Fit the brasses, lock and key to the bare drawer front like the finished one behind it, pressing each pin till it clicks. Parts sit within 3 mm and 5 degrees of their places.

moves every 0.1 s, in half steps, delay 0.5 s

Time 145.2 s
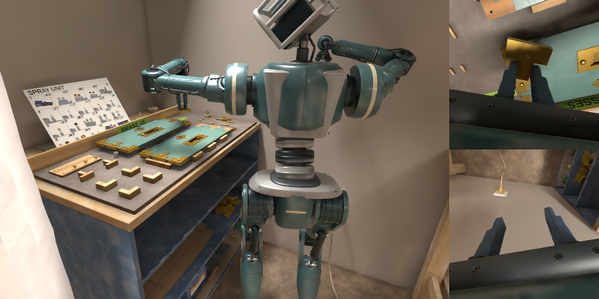C523 R608562553500600500401500512060e675526525 L448585580500600500419500442021e432540507

L542512480502426499500
L542510480500426500500
L543510482500426500500
L543510482500428500500
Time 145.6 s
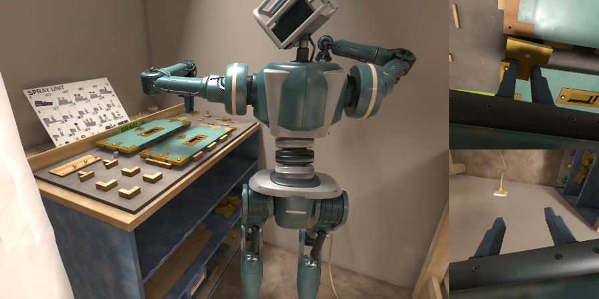C523 R608562553500600500401500512060e675526525 L457588576500600500455500411021e432541506

L543510482499428498500
L543510479499426498500
L545510478500426500500
L548510479500426500500e504490507
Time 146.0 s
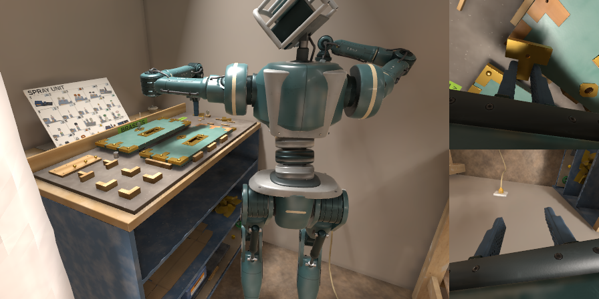C523 R608562553500600500401500512060e675526525 L467591571499600500514500401021e432542505

L548512479500430500500e504488512
L538522482500446500500e503492510
L525530487500464500500
L512520493502480499500
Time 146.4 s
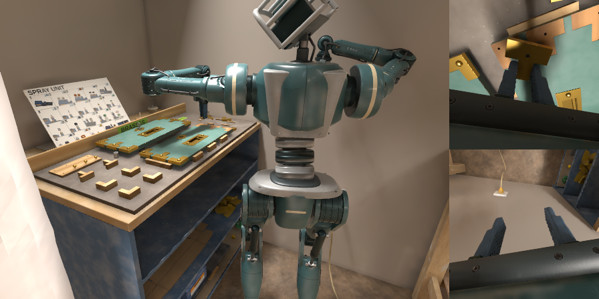C523 R608562553500600500401500512060e675526525 L475593567500600500557500418021e432542506

hold
L500500500
hold
hold
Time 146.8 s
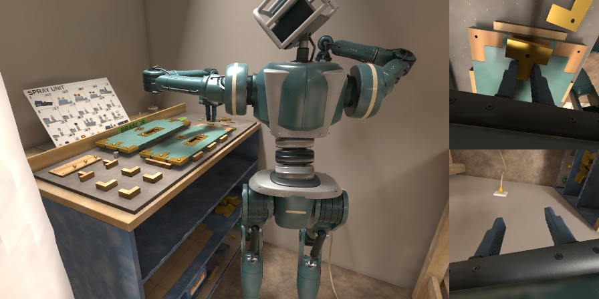C523 R608562553500600500401500512060e675526525 L484597563500600499587500450021e433540509

L500500500
L501504502
L499512507
L500518509
L500518504500502500500
L500514500
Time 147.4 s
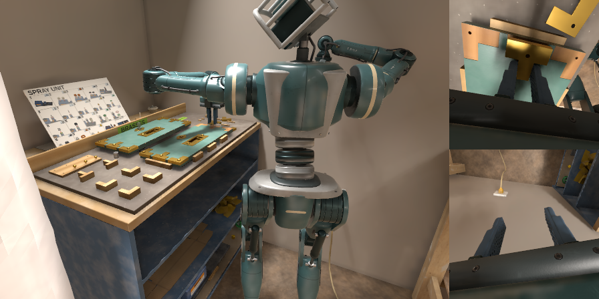C523 R608562553500600500401500512060e675526525 L485599563500600500590500456021e433540509

L499510498
L499508498
L498504496
hold
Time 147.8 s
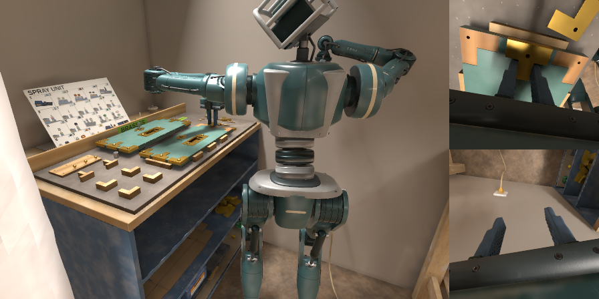C523 R608562553500600500401500512060e675526525 L485602564500600500589500455021e433540510

L499500498
L499500498500500500510
L499502498500500500508
hold
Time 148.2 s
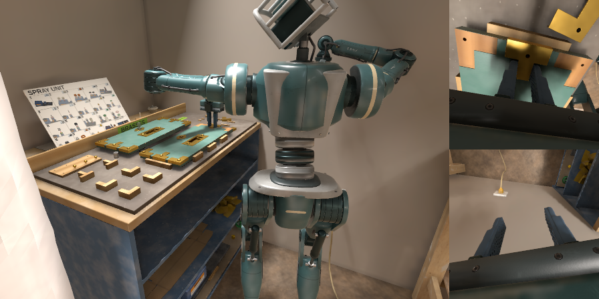C523 R608562553500600500401500512060e675526525 L485604564500600500589500455021e433541510

hold
hold
hold
L510478506500502500500
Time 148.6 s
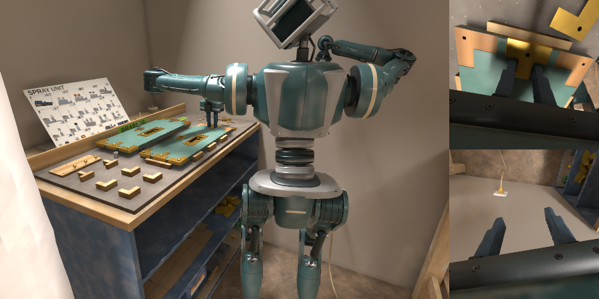C523 R608562553500600500401500512060e675526525 L485604563500600500589500455030e433541510

L525460514500504500500
L556462529500510500500
L582480543498516501508
L597492550498520501500e562448603
L593500548500518500500e568456593
L567512532502512499500
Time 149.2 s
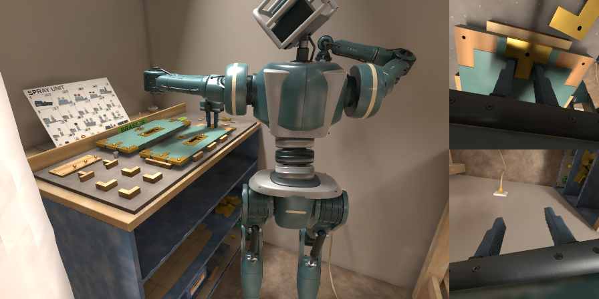C523 R608562552500600500401500512060e675526525 L485603564500600500589500454029e433541510

L536524517
L511518508
hold
L500500500
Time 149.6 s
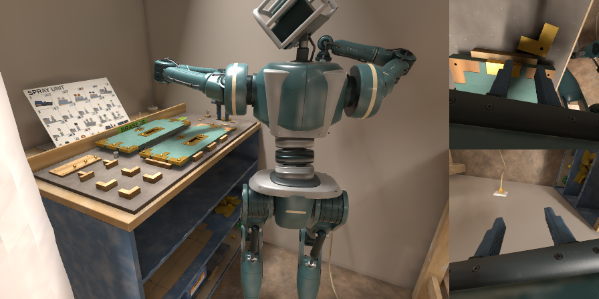C523 R608562553500600500401500512060e675526525 L501597572500600499584500445037e442532527

hold
L500504500
L502518499500502500500
L504532498
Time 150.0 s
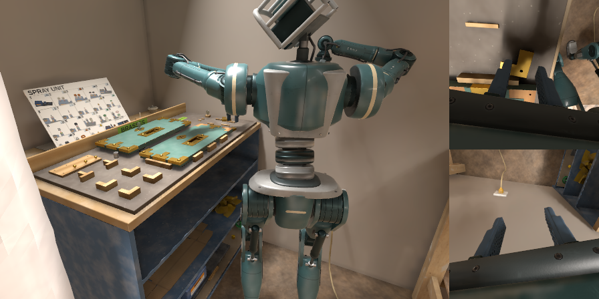C523 R608562553500600500401500512060e675526525 L511601576500600500581500441037e449529536

L504536498
L502532499
L500524500
L497516499
L498510501
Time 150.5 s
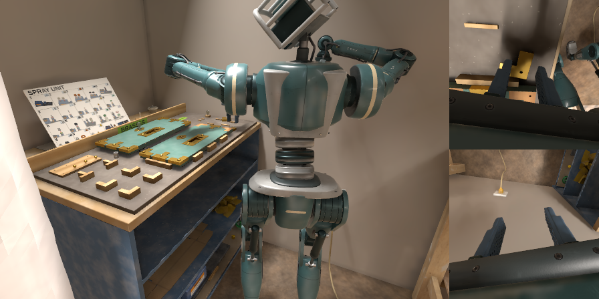C523 R608562552500600500401500512060e675526525 L511602576500600500580500441037e449530537

hold
L500502500
L500500500500500500479
hold
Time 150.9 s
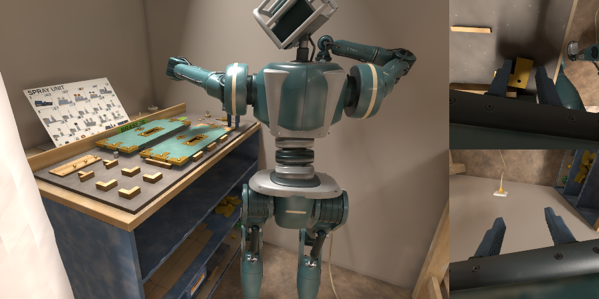C523 R608562553500600500401500512060e675526525 L511609576500600500580500440037e450532538

hold
hold
hold
hold
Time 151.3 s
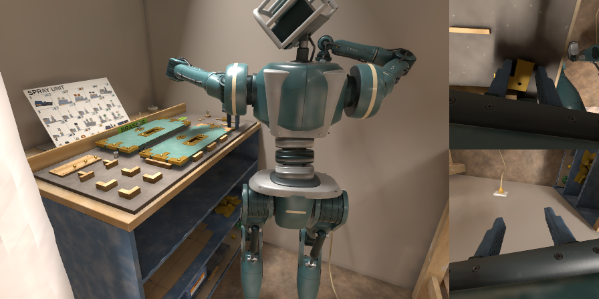C523 R608562553500600500401500512060e675526525 L511610576500600500580500440037e450533538

hold
L500500500500500500490
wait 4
L500482500
L500462500500498500500
L499450498500488500500
L499446498500476500500
L498458496500456500500e497480490
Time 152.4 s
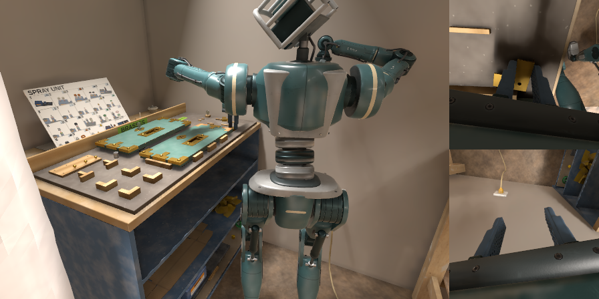C523 R608562553500600500401500512060e675526525 L511610576500600500580500440024e450533538

L494472494500440500500e497482490
L491482491500432500500
L488486490500430500500
L489490488498430501500
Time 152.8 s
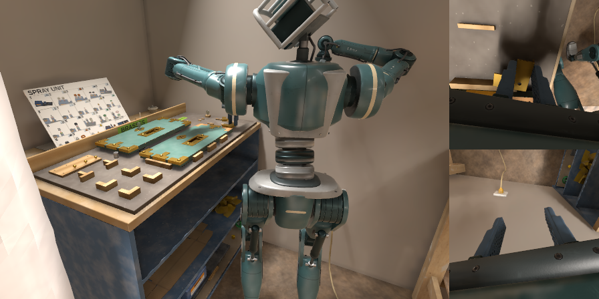C523 R608562553500600500401500512060e675526525 L511604576500600500582500443024e449531537

L489492488498432501500
L486496487501432502500
L486498487501430502500e489496483
L485500485500430500500
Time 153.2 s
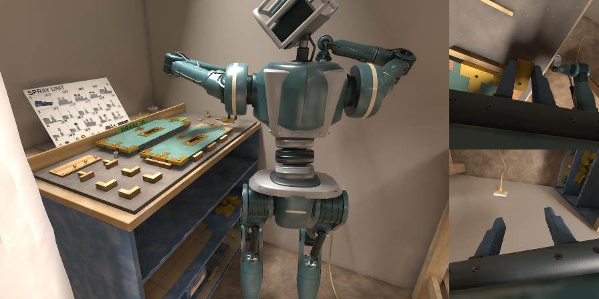C523 R608562553500600500401500512060e675526525 L510597575500600500598500480024e448528534

L485500485500432500500
L484502486500432500500
L485506485500434500500
L489516488500448500500
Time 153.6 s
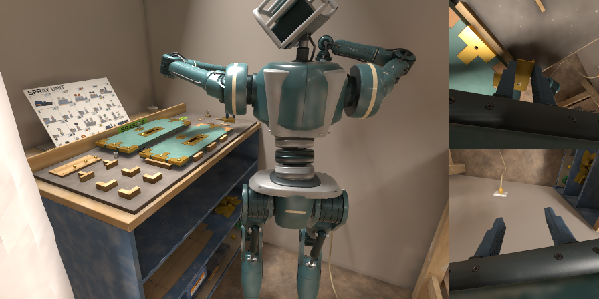C523 R608562553500600500401500512060e675526525 L507595572500600500595500530024e445528531

L491522491498466501500
L495516496500482500500
L499506498500494500500
hold
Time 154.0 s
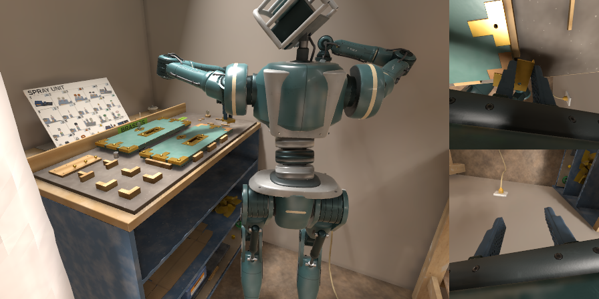C523 R608562553500600500401500512060e675526525 L504595569500600500564500577024e442530526

hold
L499508485
L496516471500502500500
L496520475
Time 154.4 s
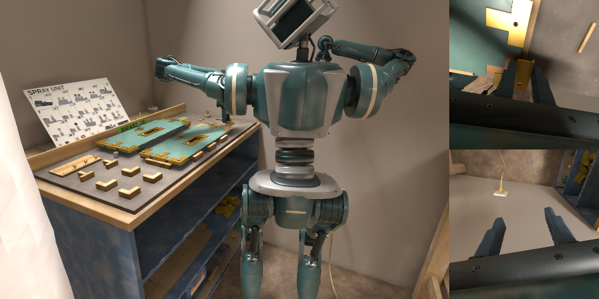C523 R608562553500600500401500512060e675526525 L502599567500600500546500589024e441531525

L498516492
L497512499
L497508499
L496506497
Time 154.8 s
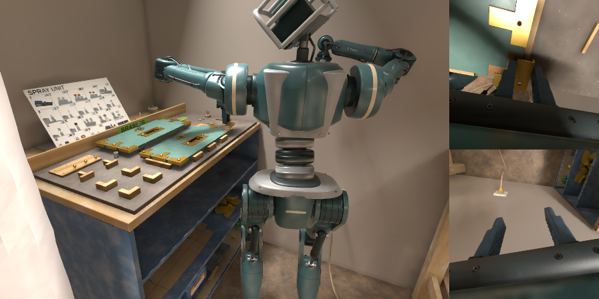C523 R608562553500600500401500512060e675526525 L502600565500600500545500589024e441532525

L495502498
L496502500
L497502499500500500510
L497502499500500500508
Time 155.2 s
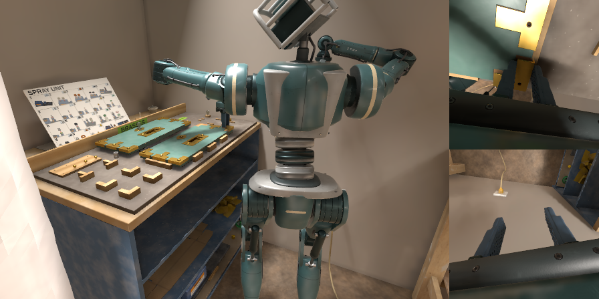C523 R608562553500600500401500512060e675526525 L501603563500600500546500589024e439534523

hold
hold
hold
hold
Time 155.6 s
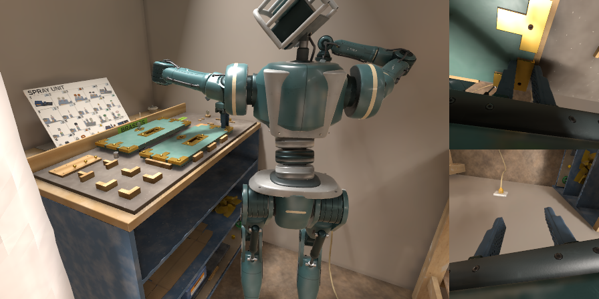C523 R608562553500600500401500512060e675526525 L501604563500600500546500589024e439534522

L503478514500498500500
L503458532500494500500
L506462567501484502500
L509482597501476502505
L511494614500472500500
L511498619500470500500
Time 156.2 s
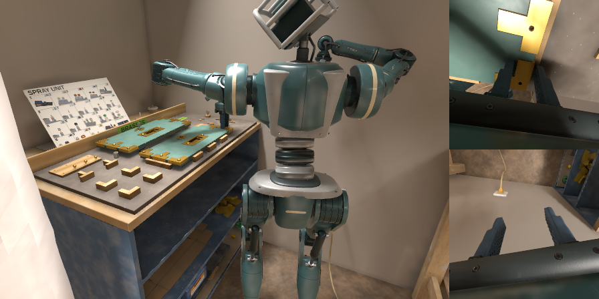C523 R608562553500600500401500512060e675526525 L500604563500600500546500589032e439535522

L511500619503470501500
L511502619503470501500
L508500618502470499500
L507502612501474502500e579506560
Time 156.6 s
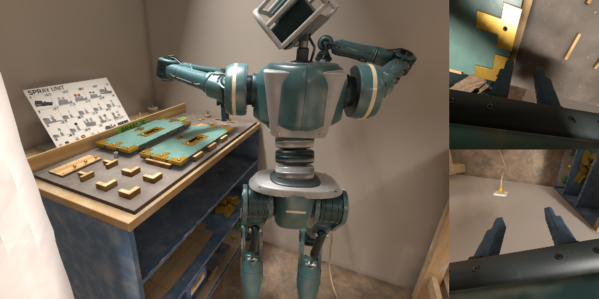C523 R608562552500600500401500512060e675526525 L502597576500600500536500593036e444531530

L506514580503484501500e563510546
L504524546503492501500
L499518519
hold
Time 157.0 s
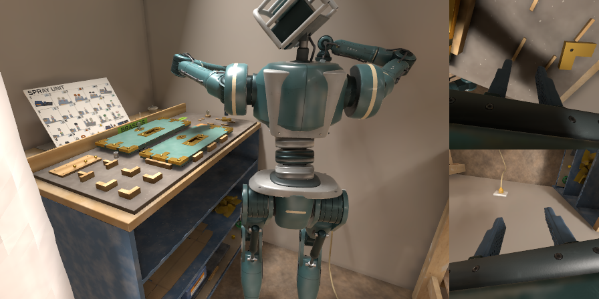C523 R608562552500600500401500512060e675526525 L504597601500600500515500599037e457529544

hold
L500500500
L500504500
L503518501
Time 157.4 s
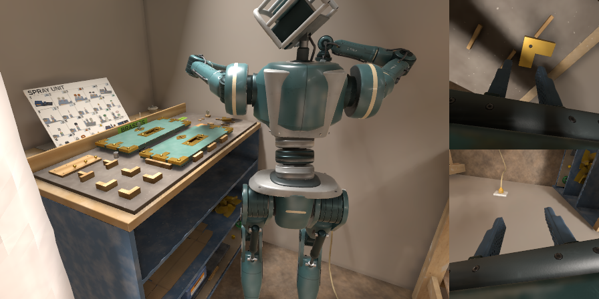C523 R608562553500600500401500512060e675526525 L506600618500600500502500600037e470532554

L506534499
L504538500
L502532499
L500524500
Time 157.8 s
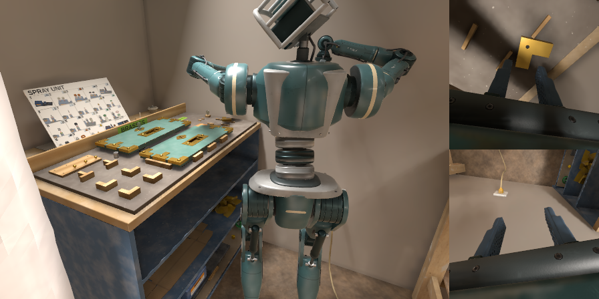C523 R608562552500600500401500512060e675526525 L506600619500600500501500600037e470532554

L500516500
L500510500
hold
hold
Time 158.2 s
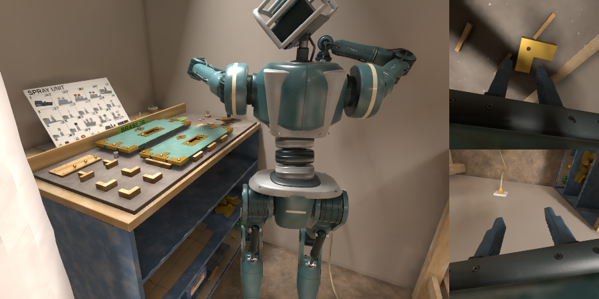C523 R608562553500600500401500512060e675526525 L507606619500600500501500600037e471535555

L500500500499500498480
hold
hold
hold
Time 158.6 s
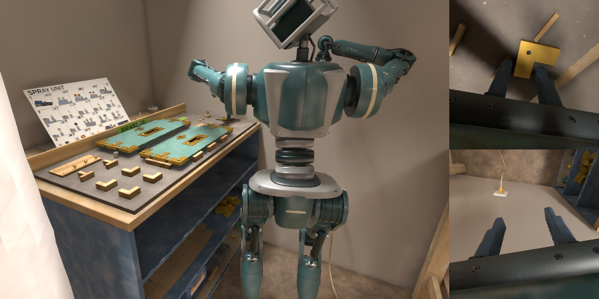C523 R608562553500600500401500512060e675526525 L507610619500600500501500600037e471536555

hold
hold
hold
L500500500500500500490
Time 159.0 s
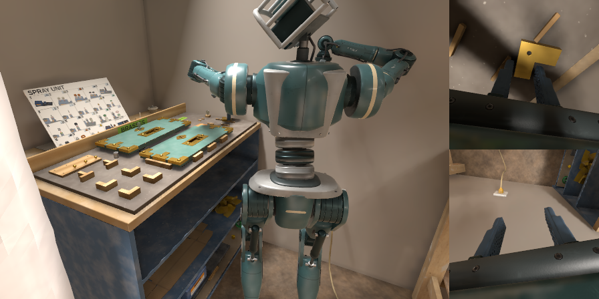C523 R608562553500600500401500512060e675526525 L507610619501600500501500600025e471537555

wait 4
L498474496500508500500
L493450490500518500500
L478438471500540500500
L464444449498560501500
L457458437498570501500
L455476433498572501500
L456488435499570498500
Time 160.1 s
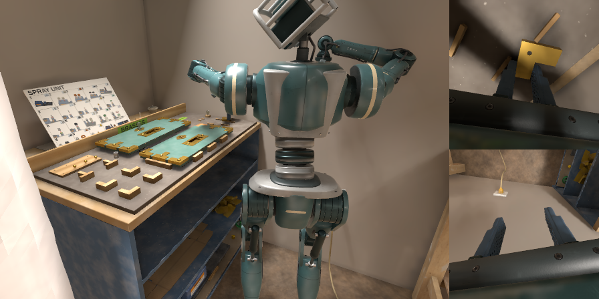C523 R608562553500600500401500512060e675526525 L507608619501600500504500600024e471536555

L457492437499570498500e446498445
L458496438498572501500
L458498438498572501500
L458500438498572501500
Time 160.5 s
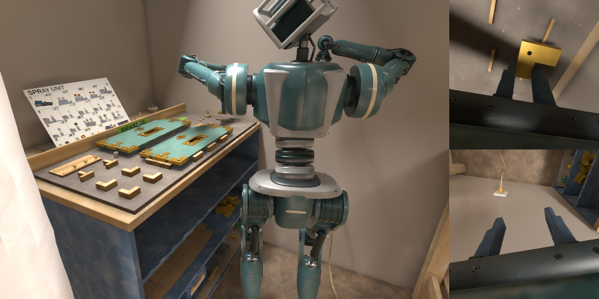C523 R608562552500600500401500512060e675526525 L500597609500600500541500591024e460531547

L457500437499572498500
L457500437499572498500
L454500434500572500500
L452500430498572501500
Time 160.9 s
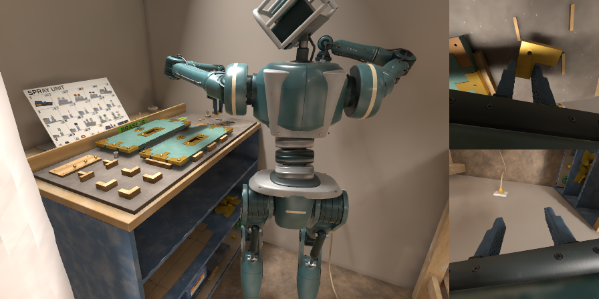C523 R608562552500600500401500512060e675526525 L491595596500600500582500558024e448531535

L451502429498570501500
L462514441499554498500
L473524458500536500500
L487520480498518501500
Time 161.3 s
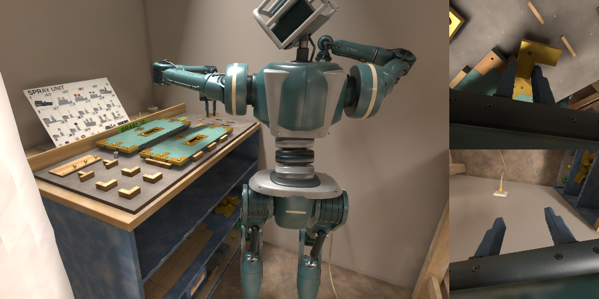C523 R608562553500600500401500512060e675526525 L481595582501600500600499509024e438536521

hold
L500500500
hold
L499500503
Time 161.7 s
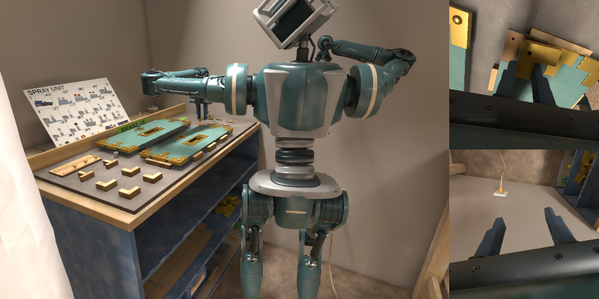C523 R608562552500600500401500512060e675526525 L471596568500600501592500462024e431543504

L491504516
L485510531500498500500
L479512538
L480510535
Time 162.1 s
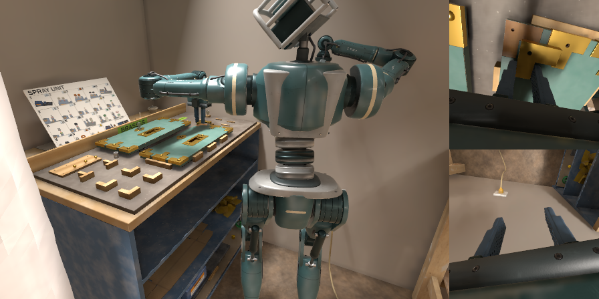C523 R608562553500600500401500512060e675526525 L470599566500600500589500454024e431545501

L487512523
L497514506
L500512500
L503508496
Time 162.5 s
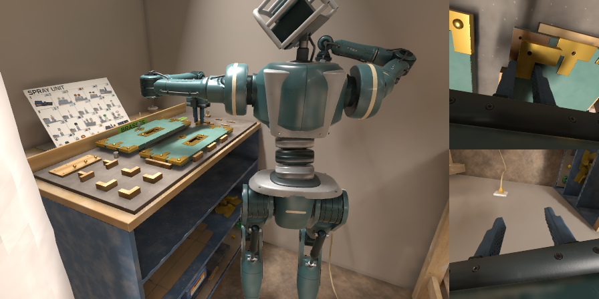C523 R608562553500600500401500512060e675526525 L468600570500600500589500455024e431544503

L502506495
L501504493
hold
L501502497500500500510
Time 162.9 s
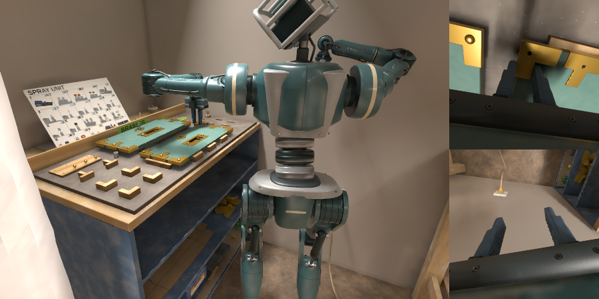C523 R608562553500600500401500512060e675526525 L465603574500600500589500455024e432543507

L501502497500500500508
hold
hold
hold
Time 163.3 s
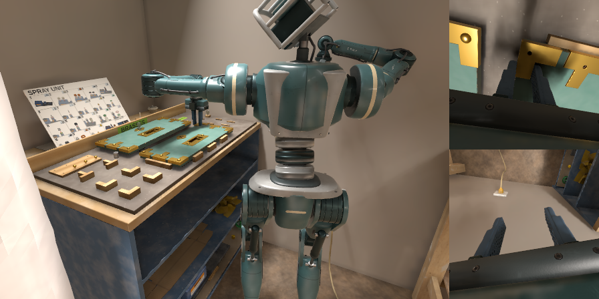C523 R608562553500600500401500512060e675526525 L466604573500600500589500455024e432543506

hold
hold
hold
hold
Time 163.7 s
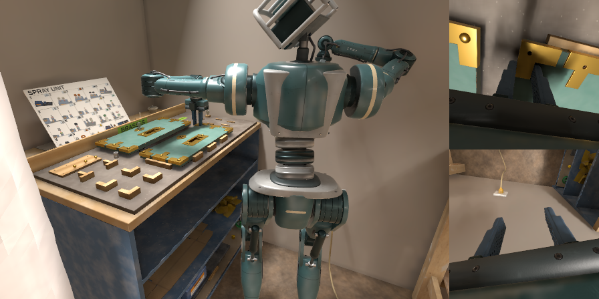C523 R608562553500600500401500512060e675526525 L466604573500600501589500455024e432544506

hold
L492476493
L481456481
L457458457
L434476435497500499492
L420490422e496554407
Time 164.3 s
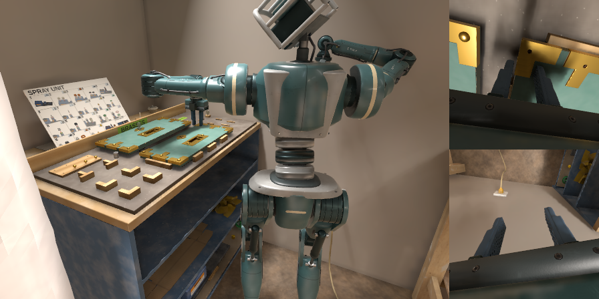C523 R608562552500600500401500512060e675526525 L466604573500600501589500455032e432544506

L419496421
L422500421500500500500
L419502421e513522409
L417502420e515496413
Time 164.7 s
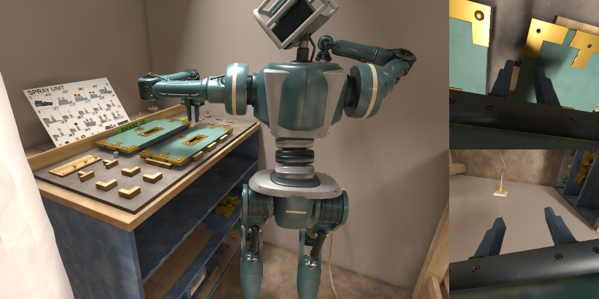C523 R608562553500600500401500512060e675526525 L459597566500600501589500455032e430546499

L417500420e517476416
L419498421e520468422
L419498421
L418500419
